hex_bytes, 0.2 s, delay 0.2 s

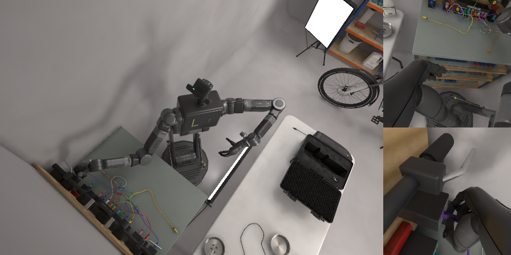R -547 1559 432, -28 86 -43, -80 3 60, 0, tips 14 42 104, 17 64 109, 7 45 63, -10 43 56, -22 42 51. L 421 1462 666, -57 66 49, 43 -26 86, 96, tips 15 12 123, 21 -106 124, 4 -106 125, -13 -107 122, -28 -104 102. Base. Camera 1720, 11 87 48, 99 -13 0

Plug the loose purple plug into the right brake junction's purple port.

7C17FE7F9800800800FFF7E57C58557E185786F800800800800800800800800800800800800800800800000800800800800800800800800800800800800800800800800800800
